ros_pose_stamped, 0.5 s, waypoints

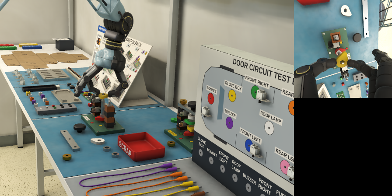R 653 93 122, -19 4 -98, -90 38 20, 28, tips 0 -29 158, 30 95 176, 0 22 161, -30 95 176. Base. Camera -37 -1268 564, 52 80 -28, 84 -54 4
pose: {position: {x: 0.6533, y: 0.0926, z: 0.1225}, orientation: {x: 0.553, y: -0.827, z: -0.073, w: 0.069}}
gripper: {position: 0.0277}
thumb: {thumb_x: 0.0000, thumb_y: -0.0294, thumb_z: 0.1584}
index: {index_x: 0.0303, index_y: 0.0955, index_z: 0.1756}
middle: {middle_x: 0.0000, middle_y: 0.0216, middle_z: 0.1611}
ring: {ring_x: -0.0303, ring_y: 0.0953, ring_z: 0.1757}
base: {forward: 0.0000, left: 0.0000, turn_left: 0.000}

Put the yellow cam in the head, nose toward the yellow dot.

pose: {position: {x: 0.6527, y: 0.0924, z: 0.0802}, orientation: {x: 0.543, y: -0.835, z: -0.081, w: 0.047}}
gripper: {position: 0.0132}
thumb: {thumb_x: 0.0000, thumb_y: -0.0134, thumb_z: 0.1504}
index: {index_x: 0.0303, index_y: 0.0953, index_z: 0.1757}
middle: {middle_x: 0.0000, middle_y: -0.0033, middle_z: 0.1461}
ring: {ring_x: -0.0303, ring_y: 0.0954, ring_z: 0.1757}
base: {forward: -0.0002, left: 0.0000, turn_left: 0.000}
